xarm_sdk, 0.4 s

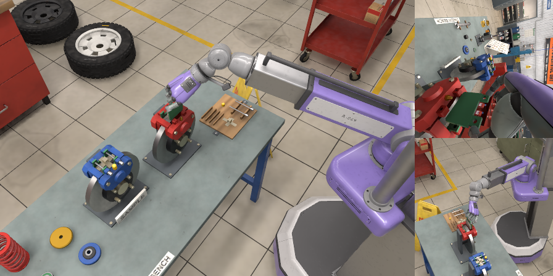R 539 569 331, 54 22 -81, -39 92 -1, 34, tips 16 9 116, 15 83 112, 7 33 70, -8 29 65, -17 31 57. Base. Camera -232 889 1214, 52 -31 -79, -51 -86 0
arm.set_servo_cartesian([538.6, 569.1, 331.0, -179.4, 36.0, -156.6])
arm.set_gripper_position(307)
arm.move_thumb(15.7, 9.0, 115.9)
arm.move_index(14.9, 82.8, 112.1)
arm.move_middle(6.9, 32.5, 69.7)
arm.move_ring(-8.2, 28.6, 64.5)
arm.move_little(-17.0, 30.9, 56.5)
base.move(0.0, 0.0, 0.0)

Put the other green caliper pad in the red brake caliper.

arm.set_servo_cartesian([537.2, 568.8, 320.8, -179.4, 36.0, -156.7])
arm.set_gripper_position(170)
arm.move_thumb(15.9, 20.9, 114.9)
arm.move_index(16.2, 72.8, 110.7)
arm.move_middle(6.9, 32.7, 69.6)
arm.move_ring(-8.6, 28.9, 63.2)
arm.move_little(-16.4, 31.0, 57.2)
